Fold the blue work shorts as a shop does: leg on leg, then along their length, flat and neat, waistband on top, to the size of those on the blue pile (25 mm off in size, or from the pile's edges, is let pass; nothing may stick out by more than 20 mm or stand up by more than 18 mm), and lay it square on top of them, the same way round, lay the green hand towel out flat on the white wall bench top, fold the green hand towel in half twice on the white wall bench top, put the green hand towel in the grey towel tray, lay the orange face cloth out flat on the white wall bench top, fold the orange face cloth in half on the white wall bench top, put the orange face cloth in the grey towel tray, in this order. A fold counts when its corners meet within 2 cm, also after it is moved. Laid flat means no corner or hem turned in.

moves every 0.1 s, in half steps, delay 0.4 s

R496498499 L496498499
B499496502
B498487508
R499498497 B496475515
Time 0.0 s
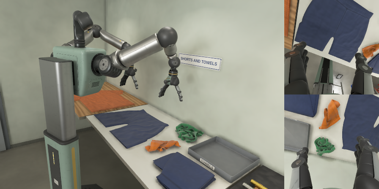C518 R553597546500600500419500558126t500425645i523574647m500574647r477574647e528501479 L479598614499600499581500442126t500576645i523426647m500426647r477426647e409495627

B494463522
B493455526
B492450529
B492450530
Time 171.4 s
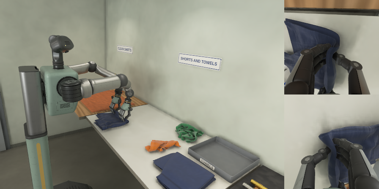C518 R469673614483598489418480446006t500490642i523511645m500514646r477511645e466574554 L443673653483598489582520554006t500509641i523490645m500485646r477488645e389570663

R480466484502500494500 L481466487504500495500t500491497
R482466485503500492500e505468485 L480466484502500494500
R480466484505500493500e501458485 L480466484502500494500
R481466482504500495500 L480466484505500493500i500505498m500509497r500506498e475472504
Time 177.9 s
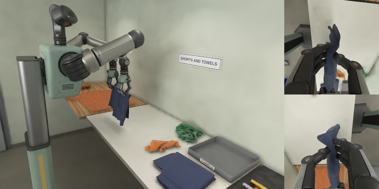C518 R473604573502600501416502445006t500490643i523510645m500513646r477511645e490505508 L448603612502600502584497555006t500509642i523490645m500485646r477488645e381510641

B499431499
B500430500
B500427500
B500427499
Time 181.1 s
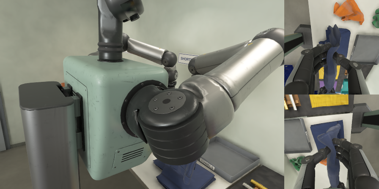C518 R562604435502600501416502446006t500490643i523510645m500513646r477511645e580505367 L537603474502600502584498554006t500509642i523490645m500485646r477488645e472510501

hold
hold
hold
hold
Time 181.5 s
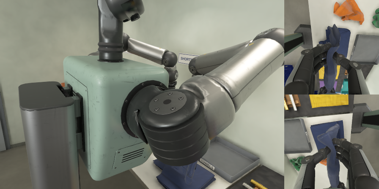C518 R562604435502600501416502446006t500490643i523510645m500513646r477511645e580505367 L537603474502600502584498554006t500509642i523490645m500485646r477488645e472510501

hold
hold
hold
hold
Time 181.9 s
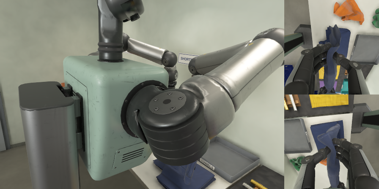C518 R562604435502600501416502446006t500490643i523510645m500513646r477511645e580505367 L537603474502600502584498554006t500509642i523490645m500485646r477488645e472510501

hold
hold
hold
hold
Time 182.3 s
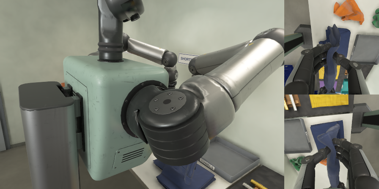C518 R562604435502600501416502446006t500490643i523510645m500513646r477511645e580505367 L537603474502600502584498554006t500509642i523490645m500485646r477488645e472510501

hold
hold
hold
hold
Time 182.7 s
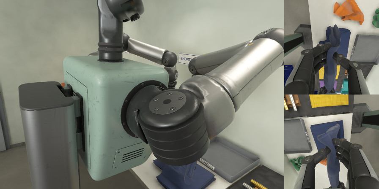C518 R562604435502600501416502446006t500490643i523510645m500513646r477511645e580505367 L537603474502600502584498554006t500509642i523490645m500485646r477488645e472510501

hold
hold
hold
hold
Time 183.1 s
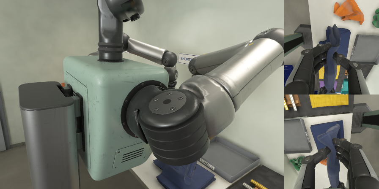C518 R562604435502600501416502446006t500490643i523510645m500513646r477511645e580505367 L537603474502600502584498554006t500509642i523490645m500485646r477488645e472510501

R498498495 L498498495
R496498492 L495498492e501490496
R493498489500498500500 L491498488500498500500e500484494
R490498486 L487496483e500486494
R488498481500498500500 L482498479500498500500e499494497
R486498480500496500500 L480498478500496500500e498498499
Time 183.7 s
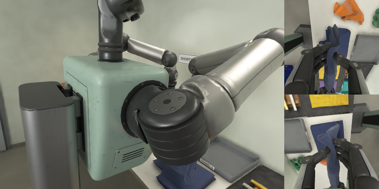C518 R562604435502600501416502446006t500490643i523510645m500513646r477511645e580505367 L537603474502600502584498554006t500509642i523490645m500485646r477488645e472510501

R484498479499496502500 L481498476497496501500
R484498479 L481498476497496501500
R484498479500498500500 L481498476
R485498477500496500500 L480498474500498500500
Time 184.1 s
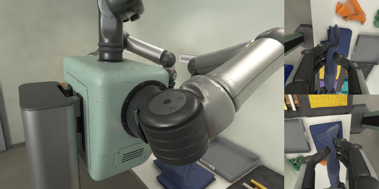C518 R560604432502600501417502445006t500490643i523510645m500513646r477511645e580505366 L534603471502600502583497555006t500509642i523490645m500485646r477488645e471507500

R485498477499496502500 L480498474500496500500
R484498479499496502500 L479498475499496502500
R484500479 L481498476499496502500
R486500480500498500500 L481498476
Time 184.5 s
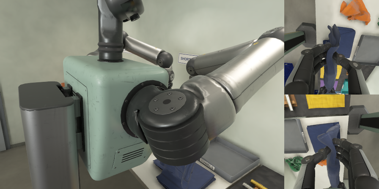C518 R557604428501600501418501442006t500490643i523510645m500513646r477511645e582505363 L530604466501600501582499558006t500509642i523490645m500485646r477488645e469507500

R487498483500496500500 L482498479500498500500
R490498486 L487498483500498500500
R492498487 L490498486
R495498492 L493498491497498501500
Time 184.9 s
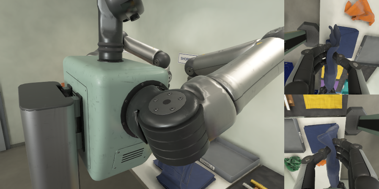C518 R554604425500600500420500440006t500490643i523510645m500513646r477511645e582505362 L526604461500600501580499560006t500509642i523490645m500485646r477489645e469507500

R498498495 L498498495
hold
hold
hold
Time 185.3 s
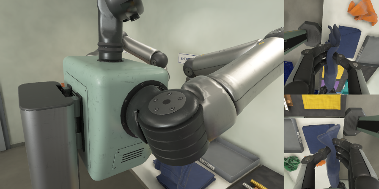C518 R551604422500600500421501439006t500490643i523510645m500513646r477511645e583504361 L523604458500600501579500561006t500509642i523490645m500485646r477489645e469507500

hold
R499502496 L497502497
R499516497e500516500 L499516497e503512497
R499532497e498532499 L499532497e503528497
